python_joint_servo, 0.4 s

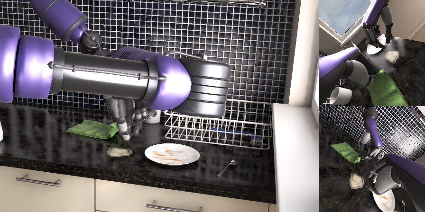R joints 84 18 -96 108 -142 59 -115, 692 135 92, 14 11 -98, 76 63 18, 23, tips 26 57 218, 41 106 219, 11 106 219, -17 71 115, -37 69 105. L joints -56 138 29 102 -25 17 121, 753 325 73, 3 -3 -100, -52 85 -4, 0, tips 27 -65 218, 41 -90 220, 11 -91 220, -18 -75 98, -39 -74 89. Torso joints 507. Camera -12 -1170 614, 52 81 -27, 85 -53 4
right.servo_j([1.467, 0.314, -1.670, 1.887, -2.482, 1.023, -2.002])
right.gripper.move(0.023)
right.move_thumb(0.026, 0.057, 0.218)
right.move_index(0.041, 0.106, 0.219)
right.move_middle(0.011, 0.106, 0.219)
right.move_ring(-0.017, 0.071, 0.115)
right.move_little(-0.037, 0.069, 0.105)
left.servo_j([-0.981, 2.405, 0.501, 1.772, -0.440, 0.289, 2.115])
left.gripper.move(0.000)
left.move_thumb(0.027, -0.065, 0.218)
left.move_index(0.041, -0.090, 0.220)
left.move_middle(0.011, -0.091, 0.220)
left.move_ring(-0.018, -0.075, 0.098)
left.move_little(-0.039, -0.074, 0.089)
torso.move(0.507)

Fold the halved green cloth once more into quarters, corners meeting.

right.servo_j([1.467, 0.314, -1.670, 1.887, -2.484, 1.024, -2.001])
right.move_index(0.041, 0.107, 0.219)
right.move_middle(0.011, 0.107, 0.219)
left.servo_j([-0.983, 2.402, 0.505, 1.764, -0.435, 0.309, 2.112])
left.move_thumb(0.029, -0.088, 0.210)
left.move_index(0.038, -0.078, 0.215)
left.move_middle(0.010, -0.080, 0.214)
left.move_ring(-0.018, -0.075, 0.097)
left.move_little(-0.038, -0.074, 0.089)
